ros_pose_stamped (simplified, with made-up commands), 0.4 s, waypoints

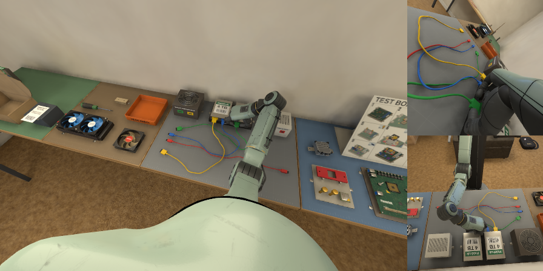R 710 92 40, 24 6 -97, -16 99 2, 18, tips 22 31 129, 23 82 130, 8 53 89, -13 48 79. Base. Head 23 54. Camera 98 28 743, 55 23 -81, 39 -92 0
pose: {position: {x: 0.7104, y: 0.0925, z: 0.0402}, orientation: {x: -0.081, y: 0.989, z: 0.021, w: 0.123}}
gripper: {position: 0.0176}
thumb: {thumb_x: 0.0225, thumb_y: 0.0308, thumb_z: 0.1286}
index: {index_x: 0.0227, index_y: 0.0823, index_z: 0.1304}
middle: {middle_x: 0.0081, middle_y: 0.0528, middle_z: 0.0893}
ring: {ring_x: -0.0133, ring_y: 0.0483, ring_z: 0.0794}
base: {forward: 0.0000, left: 0.0000, turn_left: 0.000}
head: {pan: 0.397, tilt: 0.936}

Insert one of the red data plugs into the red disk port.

pose: {position: {x: 0.6765, y: 0.0574, z: 0.0739}, orientation: {x: 0.006, y: 0.992, z: 0.013, w: 0.124}}
gripper: {position: 0.0175}
thumb: {thumb_x: 0.0228, thumb_y: 0.0303, thumb_z: 0.1283}
index: {index_x: 0.0226, index_y: 0.0821, index_z: 0.1303}
middle: {middle_x: 0.0081, middle_y: 0.0529, middle_z: 0.0895}
ring: {ring_x: -0.0133, ring_y: 0.0489, ring_z: 0.0794}
base: {forward: 0.0001, left: 0.0000, turn_left: 0.000}
